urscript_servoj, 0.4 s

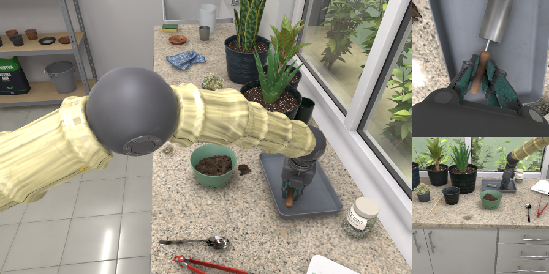R joints 137 48 -14 71 -17 -45 -44, 727 -816 890, 20 3 -98, 14 -99 0, 19. Torso joints 596. Camera 74 -835 1603, 69 32 -65, 42 -91 0
servoj([2.3892, 0.8293, -0.2376, 1.2361, -0.2886, -0.7924, -0.7613])
rq_move(212)
set_torso([0.596])

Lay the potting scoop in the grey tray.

servoj([2.3896, 0.8326, -0.2361, 1.2346, -0.2879, -0.7915, -0.7636])
rq_move(255)
